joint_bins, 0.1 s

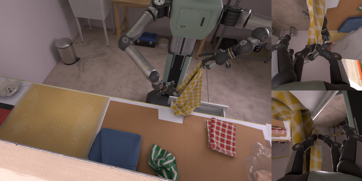R joints 70 33 -99 90 -51 27 -66, 416 -7 966, -40 62 -68, -84 -54 0, 0, tips 0 -7 146, 23 77 145, 0 10 148, -23 86 142. L joints 98 67 -83 131 -53 25 -15, 419 93 1261, 2 -71 -71, 100 -4 7, 0, tips 0 5 143, 23 -77 145, 0 -6 148, -23 -78 145. Torso joints 892. Base. Camera 1230 -143 1979, -59 -13 -79, -22 98 1

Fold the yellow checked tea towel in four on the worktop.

130 134 130 136 127 122 133 0 128 128 128 128 128 128 128 128 128 128 128 128 129 129 129 128 127 128 129 0 128 128 128 128 128 128 128 128 128 128 128 128 128 128 128 128
